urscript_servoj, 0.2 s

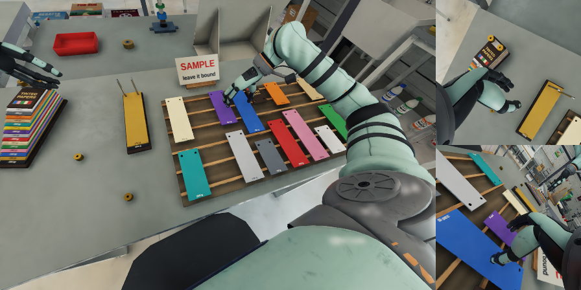R joints 41 70 -15 102 136 -99 -22, 477 -295 52, 1 0 -100, 12 99 0, 66, tips 13 0 104, 17 78 105, 3 79 105. L joints 130 51 -128 69 -58 77 -112, 621 159 148, -18 -70 -69, -33 -62 71, 30, tips 13 -18 104, 20 -60 106, 5 -61 105. Torso joints 176. Base. Head -26 49. Camera 170 -35 426, 42 -29 -86, -42 -90 9
servoj([0.7157, 1.2300, -0.2601, 1.7754, 2.3799, -1.7312, -0.3819]) # right
rq_move(47) # right
set_thumb([0.013, 0.000, 0.104]) # right
set_index([0.017, 0.078, 0.105]) # right
set_middle([0.003, 0.079, 0.105]) # right
servoj([2.2680, 0.8924, -2.2255, 1.2052, -1.0066, 1.3514, -1.9484]) # left
rq_move(160) # left
set_thumb([0.013, -0.018, 0.104]) # left
set_index([0.020, -0.060, 0.106]) # left
set_middle([0.005, -0.061, 0.105]) # left
set_torso([0.176])
set_base([0.000, 0.000, 0.0000])
set_head([-0.4492, 0.8516])

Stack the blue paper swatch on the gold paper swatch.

servoj([0.6361, 1.2618, -0.2107, 1.7514, 2.4150, -1.7477, -0.4476]) # right
set_index([0.017, 0.079, 0.105]) # right
servoj([2.2680, 0.8918, -2.2257, 1.2040, -1.0069, 1.3523, -1.9489]) # left
set_thumb([0.013, -0.017, 0.105]) # left
set_index([0.020, -0.061, 0.106]) # left
set_base([0.000, 0.000, -0.0001])
